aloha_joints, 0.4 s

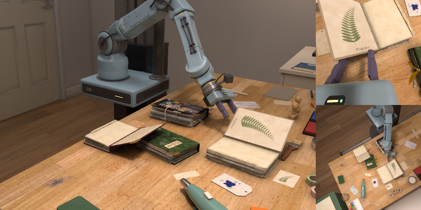R joints -82 53 -18 89 -21 -15 -150, 305 684 84, 31 71 -63, 95 -27 16, 49. Torso joints 448. Base. Camera 1320 1036 517, -80 -49 -36, -53 85 2
[-1.433, 0.925, -0.307, 1.551, -0.371, -0.255, -2.623, 0.68, 0.448, 0.000, 0.000, 0.000]

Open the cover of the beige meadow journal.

[-1.477, 0.903, -0.375, 1.631, -0.389, -0.314, -2.553, 0.68, 0.448, 0.000, 0.000, 0.000]
